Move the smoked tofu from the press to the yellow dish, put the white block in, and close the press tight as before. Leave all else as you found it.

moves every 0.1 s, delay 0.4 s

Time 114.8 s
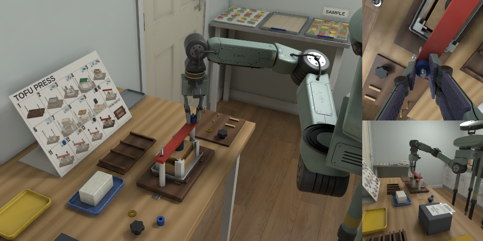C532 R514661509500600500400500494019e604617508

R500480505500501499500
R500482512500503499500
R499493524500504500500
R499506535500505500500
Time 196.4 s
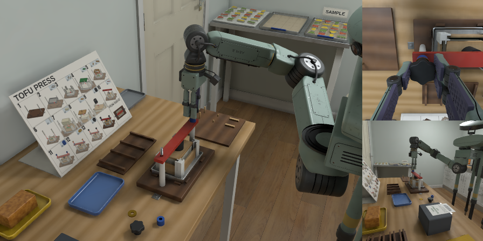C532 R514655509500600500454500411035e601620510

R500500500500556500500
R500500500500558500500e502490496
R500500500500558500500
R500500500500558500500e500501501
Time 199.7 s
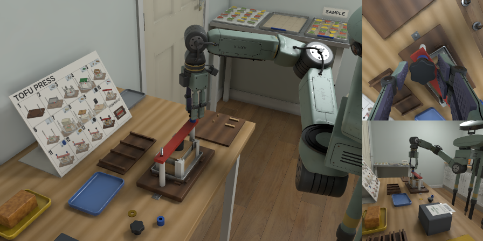C532 R514655509500600500547500412047e603609504

R500500500500443500500
R500500500500442500500
R500501499500443500500e498507503
R500500500500443500500
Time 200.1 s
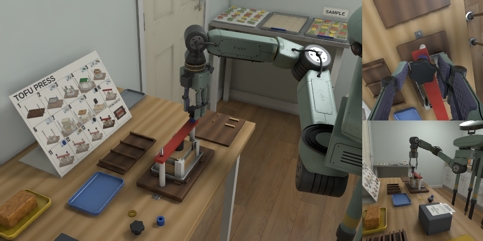C532 R514655509500600500577500436047e603613507

R500500500500443500500e501497499
R499501500500443500500e500499500
R500500500500444500500e500497499
R500500500500443500500e500501500
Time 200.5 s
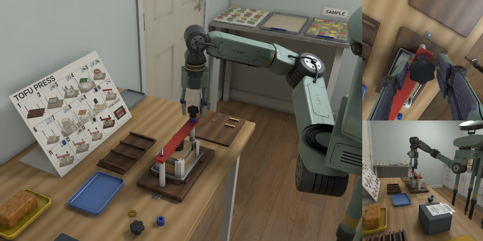C532 R514655509500600500599500512047e601620510

R500500500500443500500e498503501
R500500500500442500500e500500500
R500500500500443500500e500499500
R500499500500443500500e500497499
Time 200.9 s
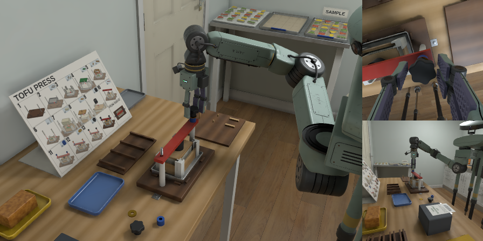C532 R514655509500600500560500580047e601620510

R500500500500443500500
R500500500500443500500e501498499
R500501500500442500500e501500500
R500499500500442500500e502494498
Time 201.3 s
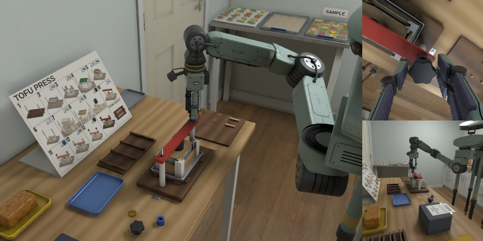C532 R514655509500600500482500598047e601620510

R500500500500443500500e500501500
R500500500500442500500e500498499
R500500500500443500500e500501500
R500500500500443500500e499502501
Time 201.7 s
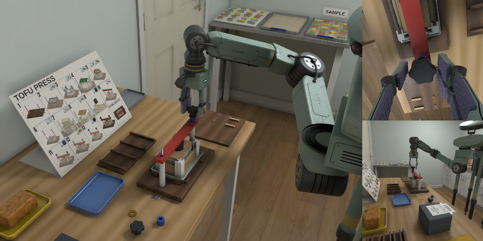C532 R514655509500600500416500555047e601620510

R500500500500444500500e501500500
R500500500500446500500
R500500500500458500500
R500501500500472500500
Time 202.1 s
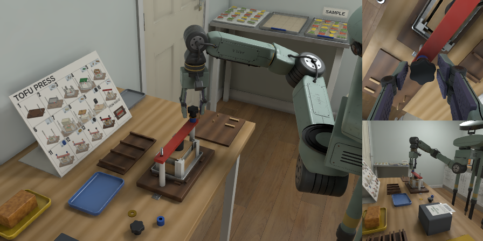C532 R514655509500600500403500476047e601620509

R500500500500487500500
hold
hold
R500500500500500500480
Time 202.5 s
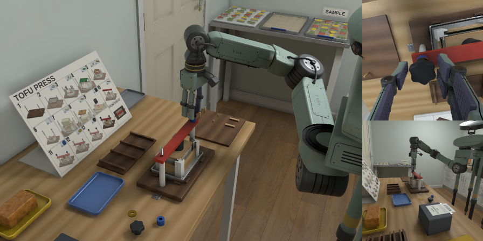C532 R514655509500600500444500417047e600622510

hold
hold
hold
hold
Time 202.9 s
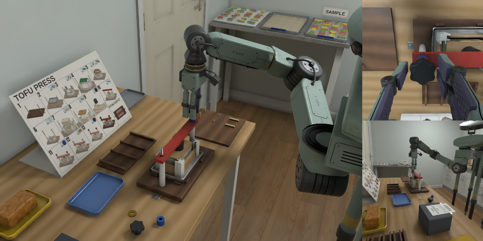C532 R514655509500600500454500411047e600623511

hold
hold
hold
R500500500500516500500
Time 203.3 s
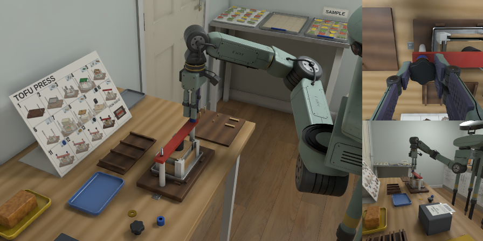C532 R514655509500600500454500411035e600623511

R500500500500533499490
R500500500500546499500e505482493
R500500500500552500500
R500500500500557500500
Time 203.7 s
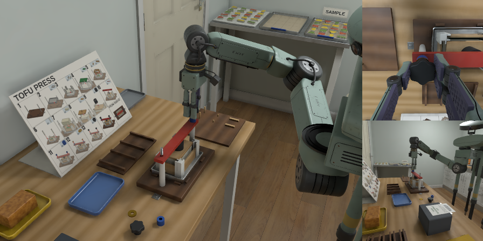C532 R514655509500600500454500411035e600623511

R500500500500556500500
R500500500500558500500e503487494
R500500500500557500500e501493497
R500500500500557500500e499499500
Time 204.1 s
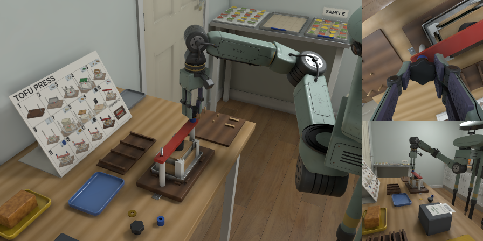C532 R514655509500600500412500452035e602617508

R500500500500557500500e500498499
R501500500500557500500e500500500
R501500500500557500500e500498499
R501500500500558500500e500500500
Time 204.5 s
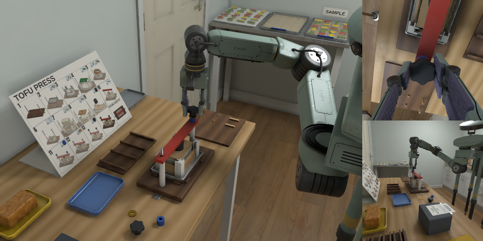C532 R514655509500600500405500530035e603612506

R501500500500557500500e500498499
R501500500500558500500e500500500
R501500500500558500500e501500500
R501500500500557500500e500504502
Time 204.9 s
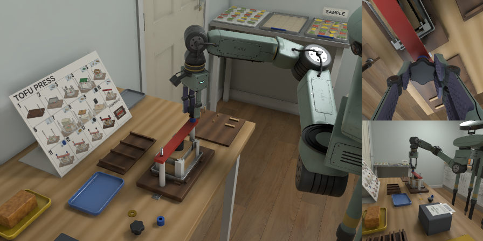C532 R514655509500600500456500590035e603611506

R501500499500558500500e501500500
R501500499500557500500e500502501
R501500499500556500500
R501500499500557500500e501501500
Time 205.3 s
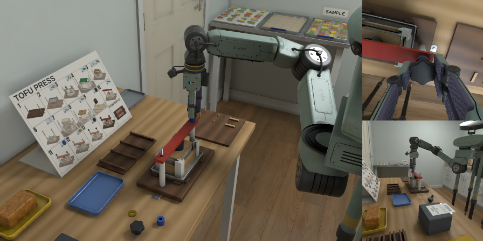C532 R514655509500600500535500594035e603611506

R500501499500558500500e501499499
R500500499500558500500e500504502
R500501499500557500500e501501501
R500501499500557500500e500503502
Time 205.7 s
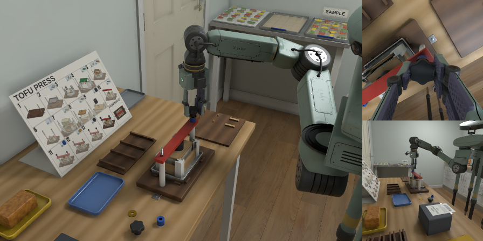C532 R514655510500600500592500539035e603611506

R500501499500554500500
R500500499500542500500e501493496
R500500500500528500512
R500500500500514500500
